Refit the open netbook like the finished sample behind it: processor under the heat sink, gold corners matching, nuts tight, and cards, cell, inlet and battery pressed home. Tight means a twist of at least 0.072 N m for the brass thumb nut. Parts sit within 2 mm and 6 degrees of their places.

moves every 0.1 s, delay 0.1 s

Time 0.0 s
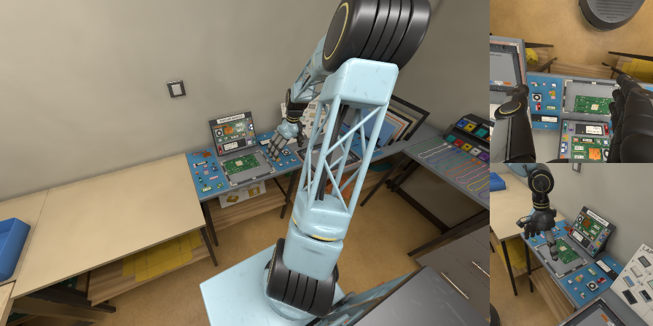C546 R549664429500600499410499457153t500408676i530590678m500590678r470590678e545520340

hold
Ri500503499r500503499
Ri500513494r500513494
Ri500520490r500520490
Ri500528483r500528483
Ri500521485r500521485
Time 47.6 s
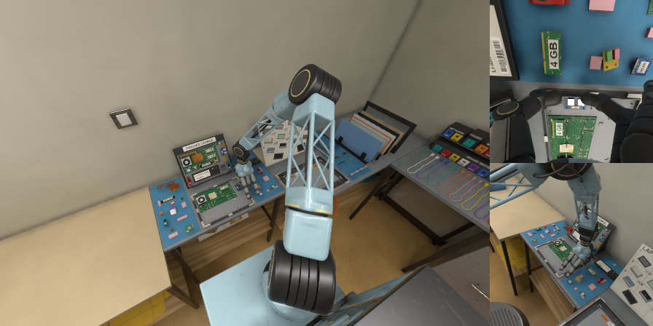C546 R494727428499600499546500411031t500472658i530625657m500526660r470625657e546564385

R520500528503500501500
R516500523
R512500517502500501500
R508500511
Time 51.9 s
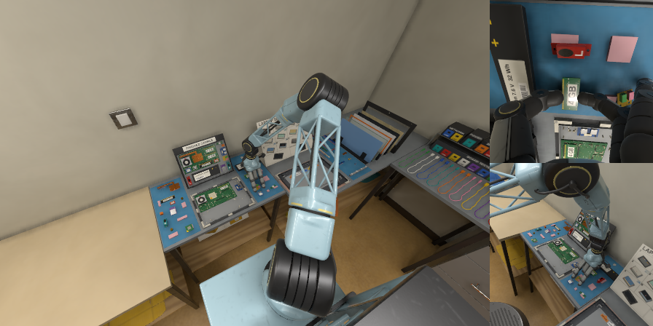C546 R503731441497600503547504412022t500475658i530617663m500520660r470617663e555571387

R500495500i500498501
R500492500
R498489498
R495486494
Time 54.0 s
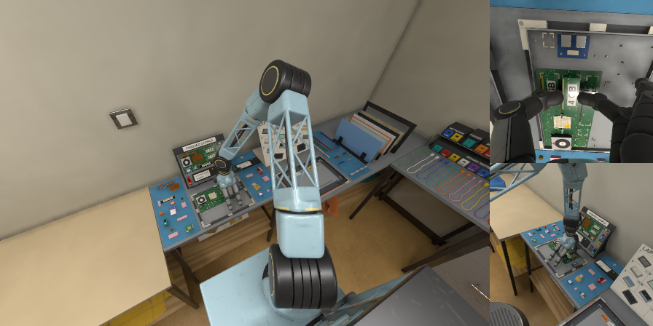C546 R468729409499600500546501411022t500475658i530615664m500520660r470616664e524560384

R500505499
R500506499
R501504500
R501502501
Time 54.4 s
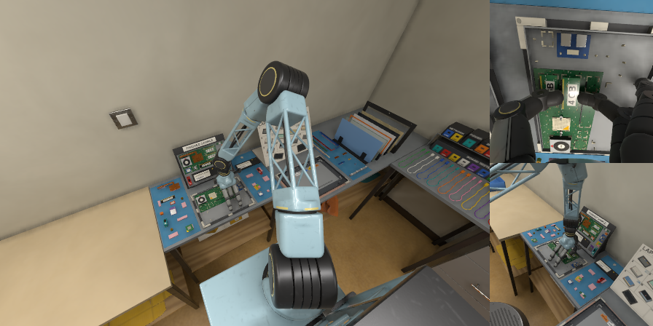C546 R469730409500600500547500412022t500475658i530615664m500520660r470616664e522561385

hold
hold
R500500500t500501500
Rm500499500
Rt500499500m500501500
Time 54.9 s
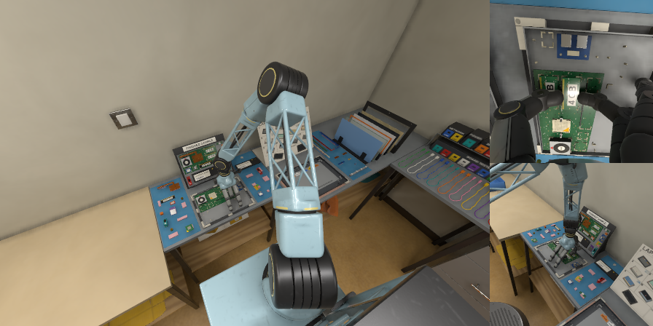C546 R469731409500600500547500412022t500475658i530615664m500520660r470616664e522561385

hold
R500499500t500498500m500502500
Rt500498500
Ri500503498m500503500r500502498
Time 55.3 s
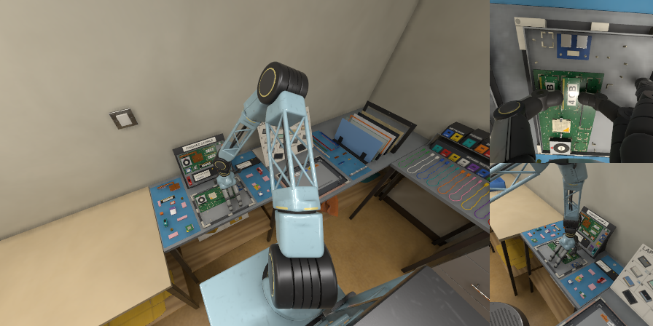C546 R469731409500600500547500412024t500474658i530615664m500521660r470616664e522561385

Rt500499500i500506496r500505496
Rt500501500i500507495r500507495
Ri500505496r500506495
Ri500503497
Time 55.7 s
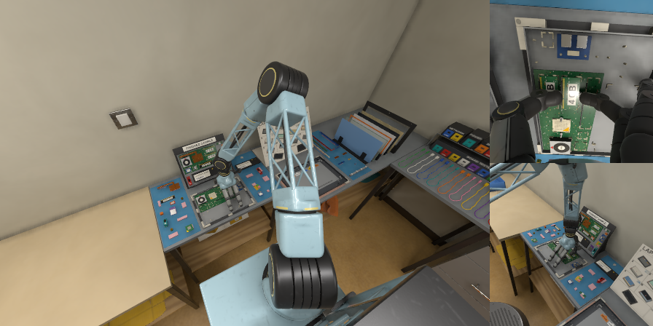C546 R469731409500600500547500412028t500473658i530621660m500524660r470621660e522561385

R499498500
R499497500i500503497r500501499
R500496500i500505496r500501499
R501497499
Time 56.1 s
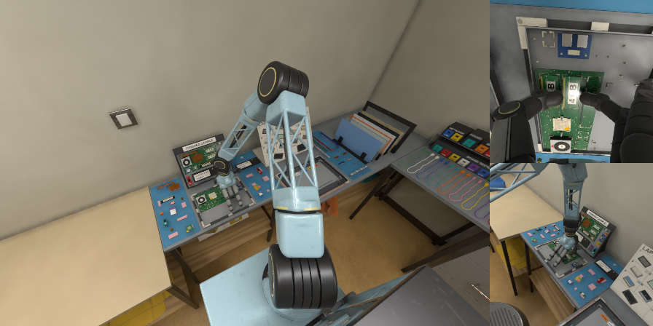C546 R468730409500600500547500412027t500474658i530621660m500524660r470624657e522561385

Ri500503497
R500500500
hold
hold
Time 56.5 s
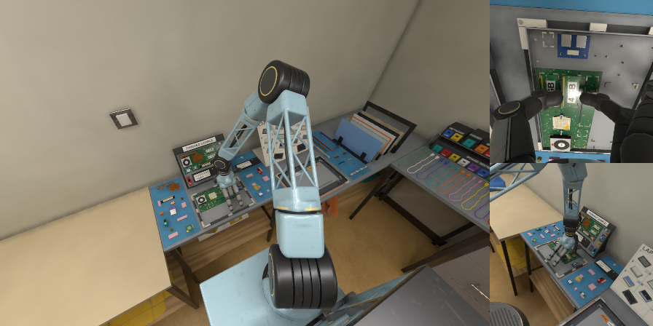C546 R468729409500600500547500412027t500474658i530625657m500524660r470624657e523560384

Rt500501500m500498500
Rt500505500m500495500
R500501500499500499500m500495500
Rm500495500
Rt500503500m500495500
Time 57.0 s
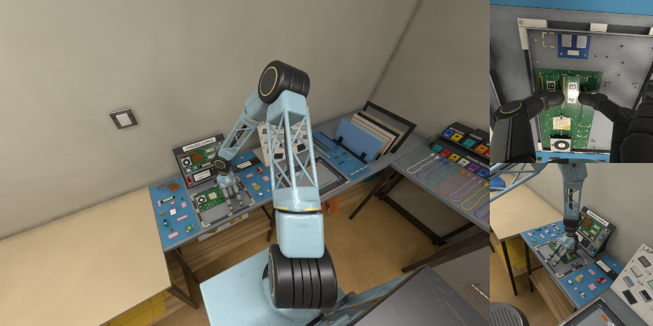C546 R468729409500600500547500412020t500477658i530625656m500521660r470625657e523561385

R500500499499500500500t500503500m500495500
Rt500503500m500495500
R500501500499500500500t500504500m500495500
R500501501t500504500m500495500
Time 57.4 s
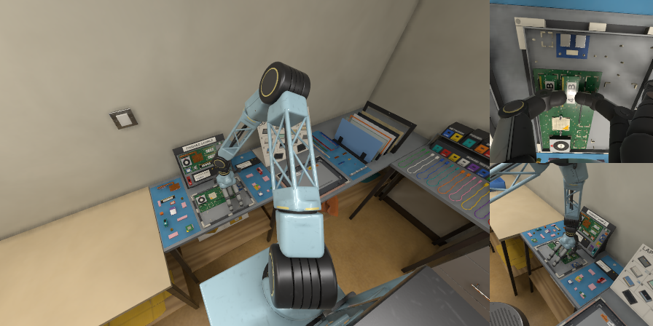C546 R469730409501600498547498412012t500480658i530625656m500515660r470625657e524562385

R500503501t500504500m500495500
R500505500t500504500m500495500
R499506499t500504500
R500508499t500504500
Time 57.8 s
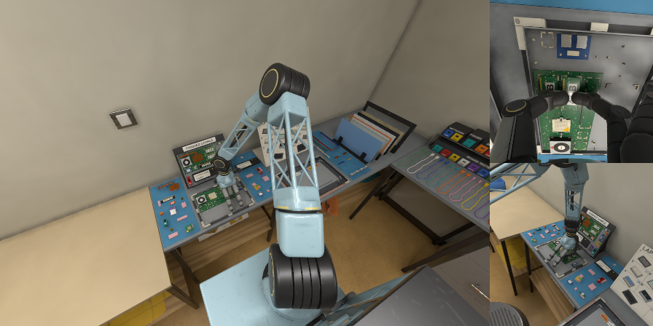C546 R468731409500600498547498412002t500484658i530625656m500509660r470625657e524563386

R500510499t500504500
R501510499
Rt500503501
Rt500503501m500498501
hold
R501508498t500497501m500504501
R501503498t500493501m500509501
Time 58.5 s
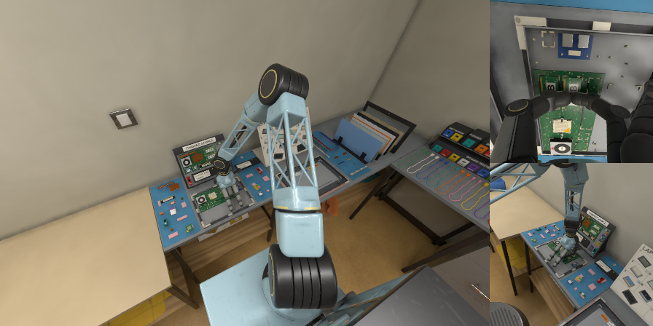C546 R468731410500600499547499412000t500488657i530625656m500508659r470625657e523563386

R502496498t500488502m500515502
R501490499t500483502m500519502
R500487499t500485501m500514500
R497485497
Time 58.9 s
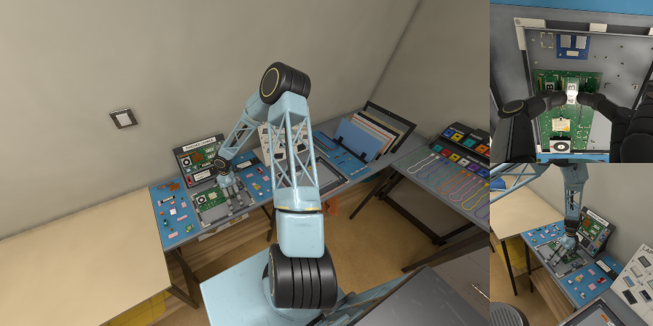C546 R469729409500600498547498412020t500478658i530625656m500522660r470625657e524561385

R494484492t500496500m500503500
R487489482
R478495473
R472499466m500499500
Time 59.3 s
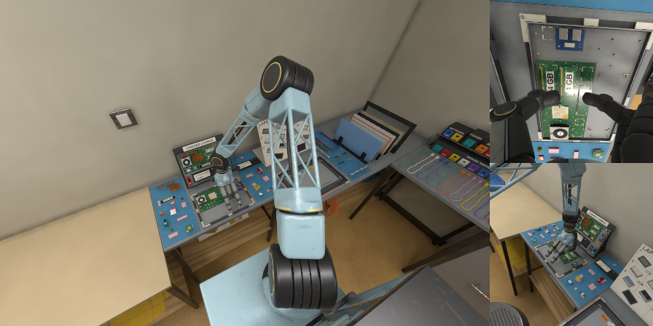C546 R465723405500600498547498412037t500469658i530625656m500529660r470625657e523557382

R470500462
R469499460
R468500459500500500500e463494488
R467500459e463495487
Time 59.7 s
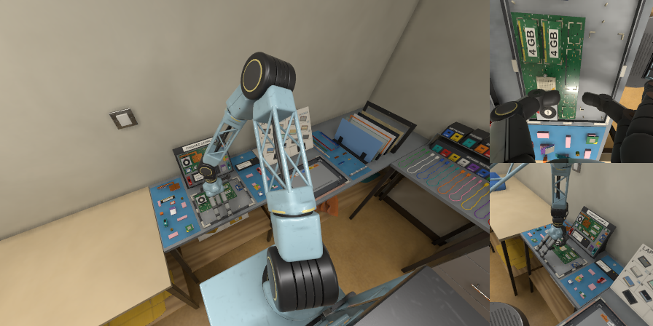C546 R453723389501600498547498412036t500469658i530625656m500529660r470625657e508553377

R468500460e463495485
R468500459500500500500e463496484
R468500460e464497483
R470500462500500501500e466498483
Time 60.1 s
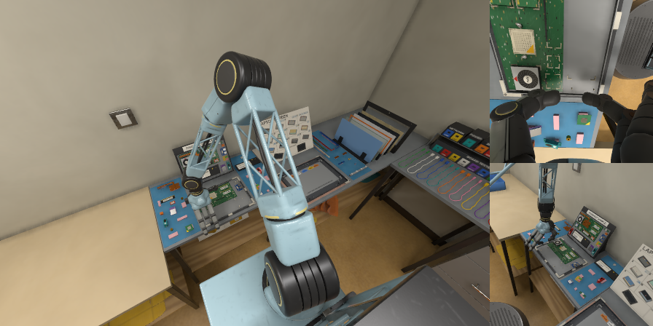C546 R439723372501600499547498412036t500469658i530625656m500528660r470625657e491550371

R473501466e470499485
R479503472500500500500e474502488
R484507480e478505491
R491509489e484507496
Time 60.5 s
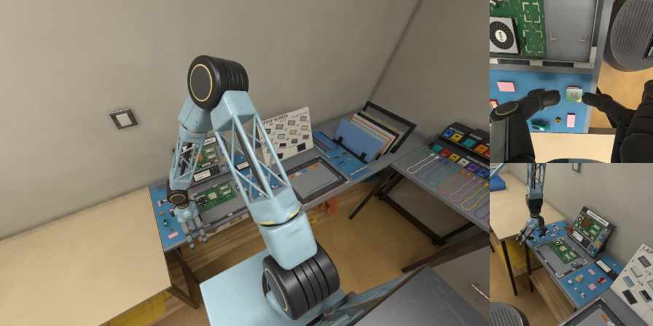C546 R427724357501600499547499412036t500469658i530625656m500528660r470625657e477550364

R497510495e490507500
Re495504501
R500502500
hold
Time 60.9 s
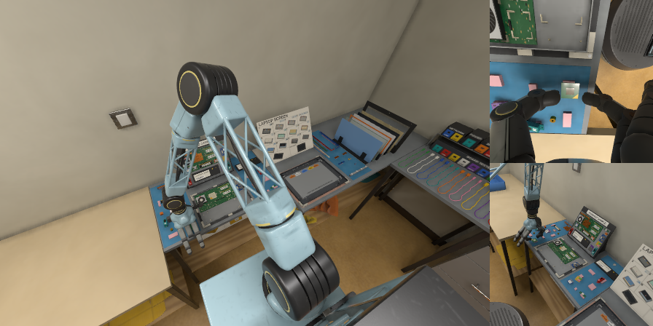C546 R425727354501600499547499412036t500469658i530625656m500528660r470625657e472553363

hold
R500504501
R501507501500500501500
R501508501
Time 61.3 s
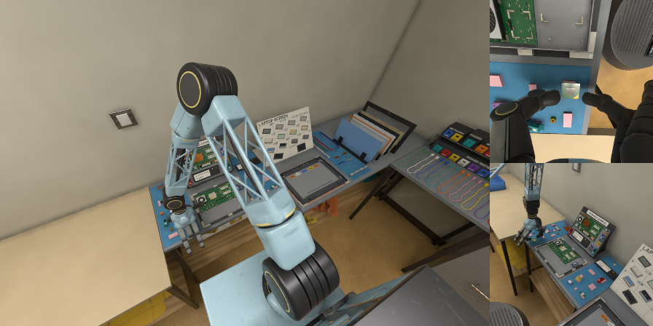C546 R424728354501600499547499412036t500469658i530625656m500528660r470625657e471553363

R501507500
R500504500
hold
hold
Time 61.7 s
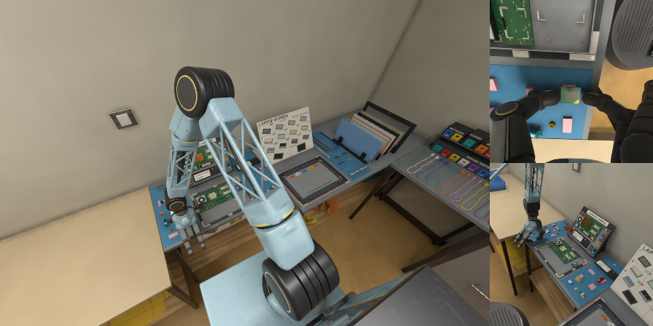C546 R425731354500600499547499412036t500469658i530625656m500528660r470625657e470555363

hold
Rt500504500m500496500
Rt500505500m500495500
R500500499m500495500
Rt500504500m500495500
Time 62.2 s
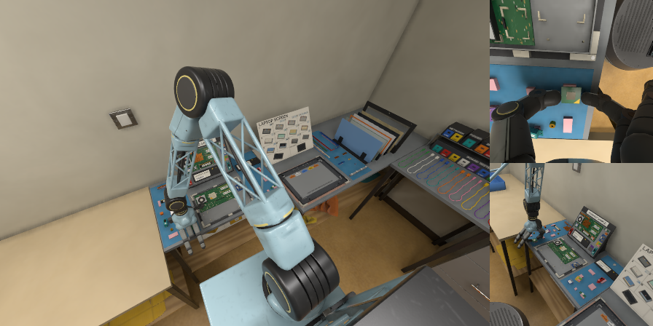C546 R425731354500600499547499412031t500472658i530625656m500526660r470625657e470555363

Rm500495500
Rt500499499i500498502m500498499r500498502
Ri500495505r500496504
Ri500493506r500495505
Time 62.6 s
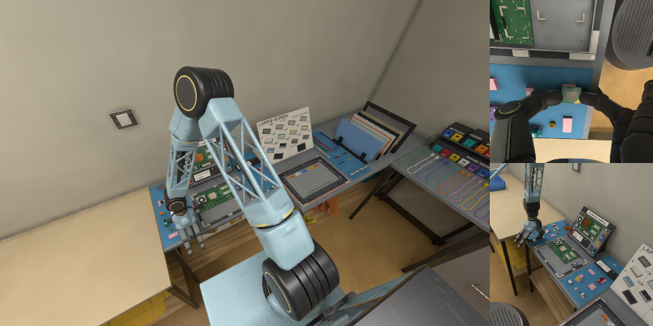C546 R425731354500600499547499412027t500473659i530625657m500523661r470624657e469555363

Rt500502499i500495504m500497499r500494505
Rr500497502
Ri500497502
Rr500498501
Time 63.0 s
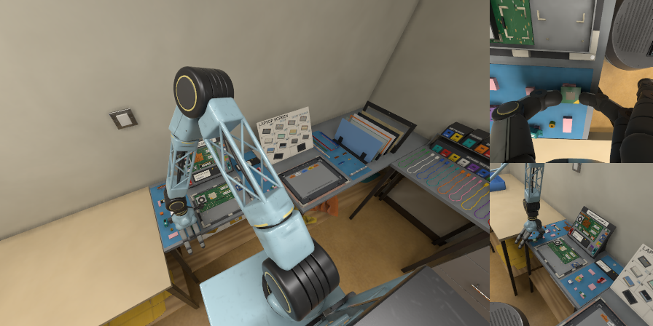C546 R425731354500600499547499412027t500472658i530618662m500523660r470618663e469555363

hold
R500499500r500498502
R500498500
R500495500
R500492500
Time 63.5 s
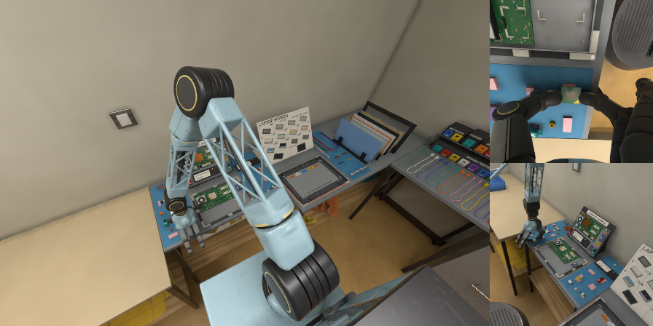C546 R425731354500600499547499412027t500473658i530616664m500523660r470616664e470554363

R501488502
R503485505
R507486513
R511492523
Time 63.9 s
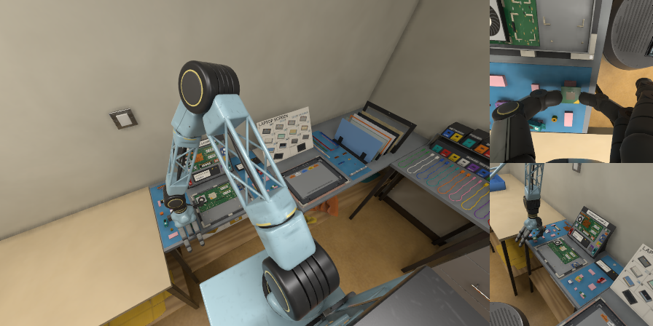C546 R425726355500600499547499412027t500473658i530616664m500523660r470616664e474551363

R516497533
R519500539
R521500542
R521500543
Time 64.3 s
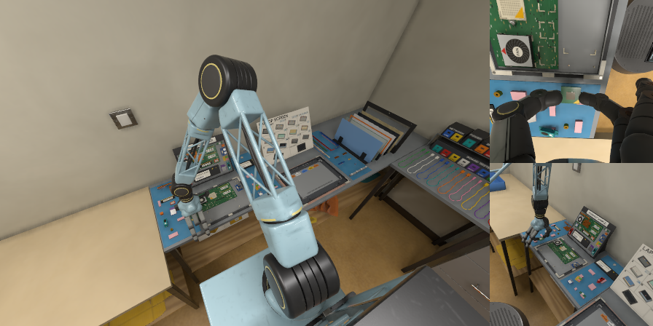C546 R431723368500600499547499412027t500473658i530616664m500523660r470616664e486552370

R521500544
R521500544
R521500542
R520500538
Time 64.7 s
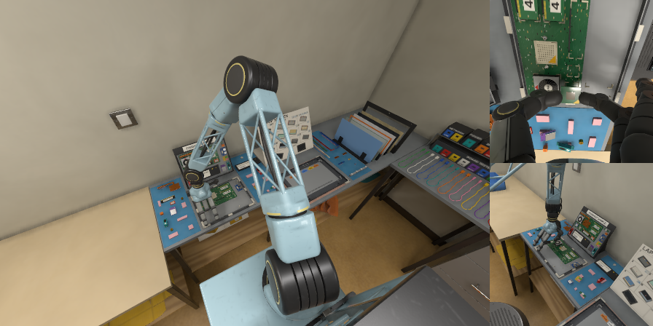C546 R440724387500600499547499412027t500473658i530616664m500523660r470616664e501555378

R516502531
R512506525
R507509516
R503510508
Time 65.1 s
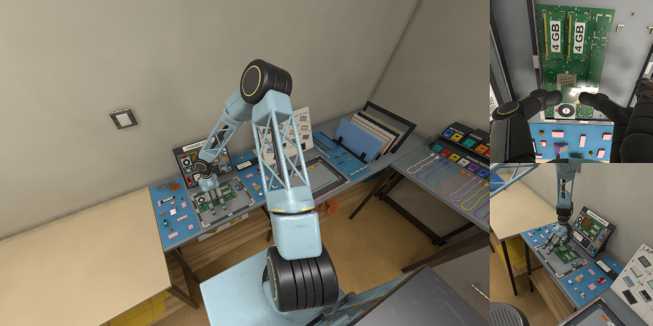C546 R448725401500600498547499412027t500473658i530616664m500523660r470616664e510559383

R501508502
hold
hold
hold
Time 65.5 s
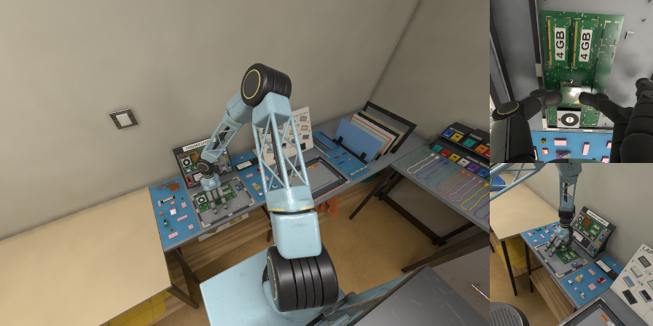C546 R449728403499600499547499412027t500473658i530616664m500523660r470616664e510562384

hold
R499502499501500500500
R499504499
R500505500502501500500
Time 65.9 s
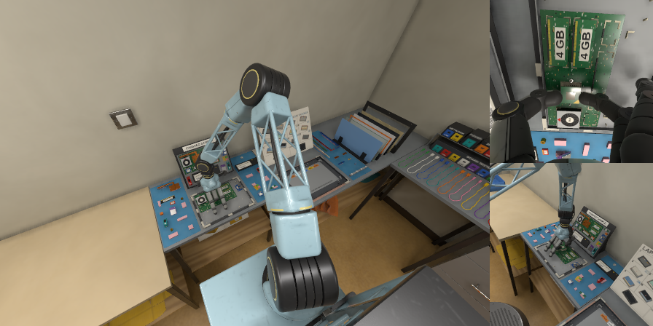C546 R448729403499600500547500412027t500473658i530616664m500523660r470616664e509562384

R500504501
R500504500
R500504500
hold
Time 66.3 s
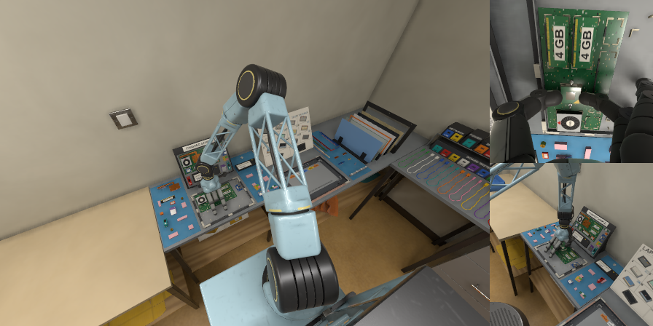C546 R449731403499600501546501411027t500473658i530616664m500523660r470616664e507562384

R500500499
hold
hold
Rt500501500m500498499
Rm500499500
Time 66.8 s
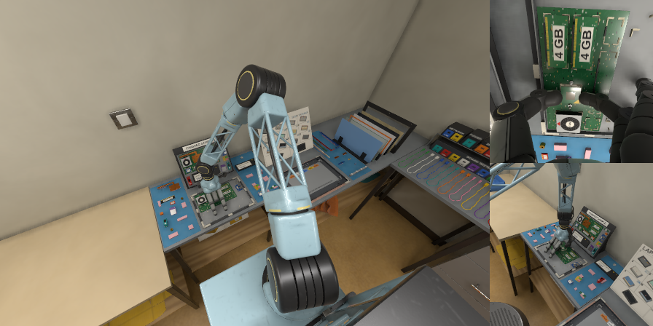C546 R448731403499600501546501411027t500473658i530616664m500523660r470616664e506562384

Rt500499500m500501500
hold
Rt500498500m500502500
Rt500498500i500502498m500504500r500502498
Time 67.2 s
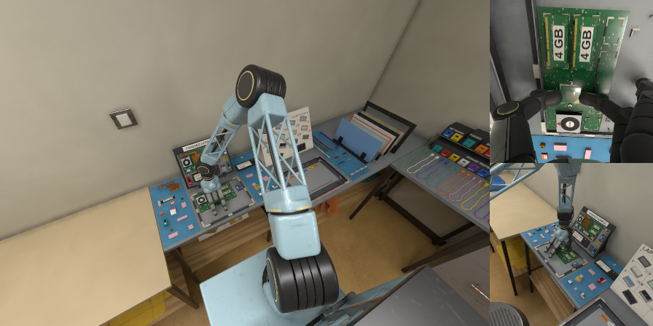C546 R448731403499600501546501411028t500472658i530616664m500523660r470616664e506562384

R501499501t500499500i500505496m500503500r500505496
Ri500507495r500507494
R500500500i500506495r500506495
R499500499r500504496
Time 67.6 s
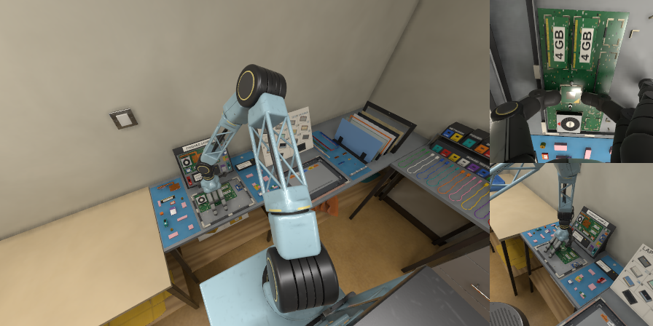C546 R449731403499600501546501411032t500471658i530621660m500526660r470620661e507562384

Ri500501499
R500498500i500503497r500502499
R500496500i500503497
R500496500i500505496
